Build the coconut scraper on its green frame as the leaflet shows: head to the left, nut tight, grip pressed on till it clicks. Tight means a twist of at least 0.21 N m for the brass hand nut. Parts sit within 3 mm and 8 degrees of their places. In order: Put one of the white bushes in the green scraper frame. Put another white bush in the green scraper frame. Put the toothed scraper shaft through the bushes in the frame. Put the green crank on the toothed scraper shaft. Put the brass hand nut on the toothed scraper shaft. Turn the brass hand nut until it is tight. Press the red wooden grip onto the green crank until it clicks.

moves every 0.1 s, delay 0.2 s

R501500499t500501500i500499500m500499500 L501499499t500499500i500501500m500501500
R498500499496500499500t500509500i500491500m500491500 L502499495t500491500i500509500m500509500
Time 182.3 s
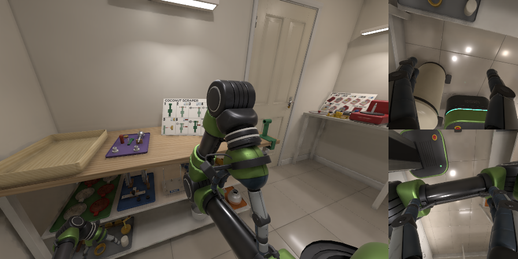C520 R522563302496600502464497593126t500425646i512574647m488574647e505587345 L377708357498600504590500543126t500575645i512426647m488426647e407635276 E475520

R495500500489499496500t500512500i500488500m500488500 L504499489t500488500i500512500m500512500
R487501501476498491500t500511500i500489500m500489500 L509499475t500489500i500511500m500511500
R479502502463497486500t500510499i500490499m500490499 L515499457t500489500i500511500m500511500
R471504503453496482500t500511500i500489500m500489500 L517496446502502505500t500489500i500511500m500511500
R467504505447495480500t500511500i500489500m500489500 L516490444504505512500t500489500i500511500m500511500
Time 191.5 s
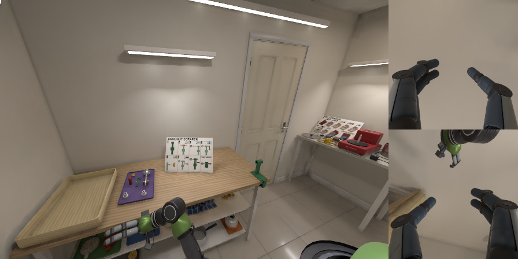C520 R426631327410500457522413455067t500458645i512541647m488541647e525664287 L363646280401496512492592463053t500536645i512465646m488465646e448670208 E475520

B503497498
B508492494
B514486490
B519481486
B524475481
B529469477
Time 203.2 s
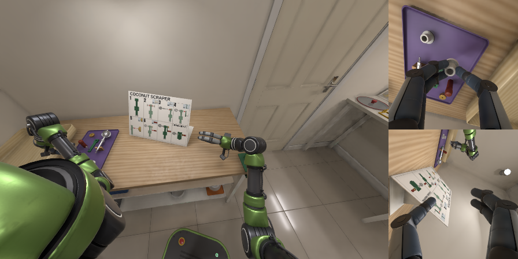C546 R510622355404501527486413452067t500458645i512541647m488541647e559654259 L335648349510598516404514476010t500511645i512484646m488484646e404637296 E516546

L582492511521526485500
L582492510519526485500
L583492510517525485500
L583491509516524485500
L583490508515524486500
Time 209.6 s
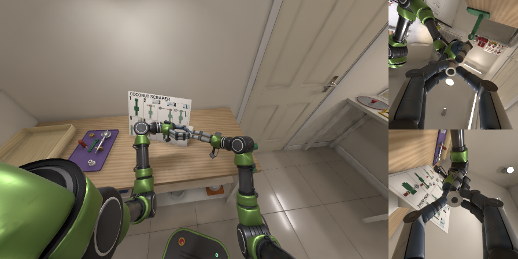C546 R499622358405499530486413452023t500481645i512520647m488520646e555654259 L492622361594498466533525591013t500514646i512483646m488484646e446655286 E516546

R514499494500501501500 L485499504t500510500i500492500m500492500
R524500491500506504500 L478500507t500512500i500490500m500491500
R532500487499513508500 L474500508i500494500m500495500
R532501487498524513500 L471500509i500498500m500498500
R528502488498532518500 L471499509
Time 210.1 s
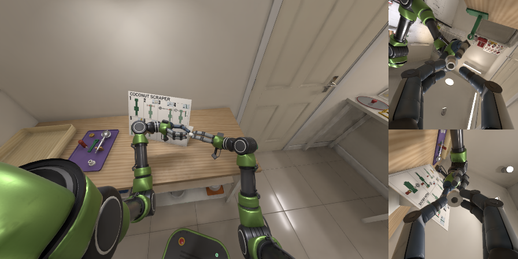C546 R504622356406497533486413453023t500481645i512520647m488520646e557655255 L487622363594499466533526591032t500524646i512475646m488475646e444654289 E516546

R523504489498538521500 L478499506
R520505490498541522500
R521506491498542522500
R521507492499543521500
R522508493500542521500
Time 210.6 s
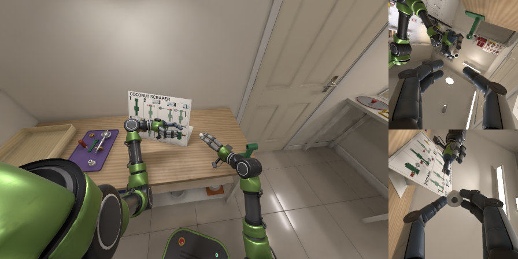C546 R515624354434479572488408462023t500481645i512520647m488520646e557660228 L478622366594499466533526591036t500527646i512474646m488474646e441652292 E516546

R522509494501541520500
R523509495502541520500
R524510496502542520500
R526511497503544520500
R528511497504545521500
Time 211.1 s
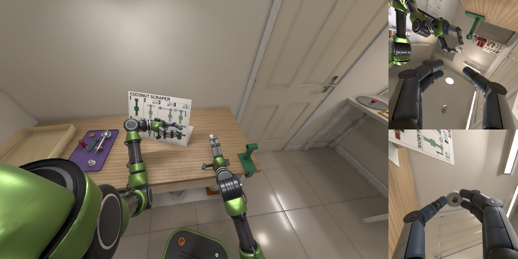C546 R525628353491469595495405469023t500481645i512520647m488520646e560660220 L478622366594499466533526591036t500527646i512474646m488474646e441652293 E516546

R530513498504545521500
R531514499504544521500
R533514499504544521500
R534515500505544521500
R535515501505544522500
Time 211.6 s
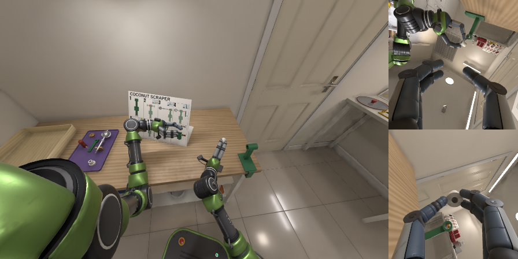C546 R538633352554472579502406465023t500481645i512520647m488520646e552659235 L478622366594499466533526591036t500527646i512474646m488474646e441652293 E516546

R535515502506543522500
R536513503506542522500
R536511503506539521500
R532507503505528516500
R526504501
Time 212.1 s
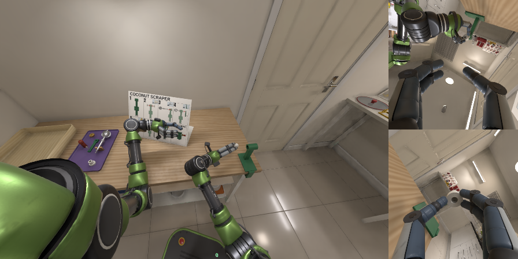C546 R553640352594490532506411455023t500481645i512520647m488520646e541653256 L478622366594499466533526591036t500527646i512474646m488474646e441652292 E516546

R516502500
R509500499500501501500
R503500499
hold
hold
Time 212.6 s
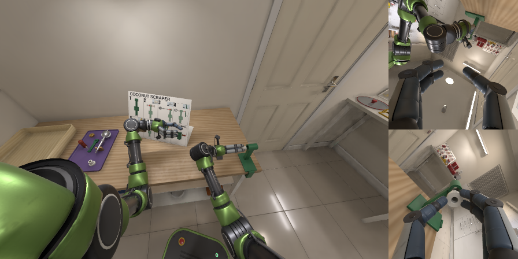C546 R561642353599500514507413451023t500481645i512520647m488520646e541652261 L478622366594499466533526591036t500527646i512474646m488474646e441652292 E516546

hold
R503498499500500498500
R506496499501499496500
R509497499501499496500
R511498499
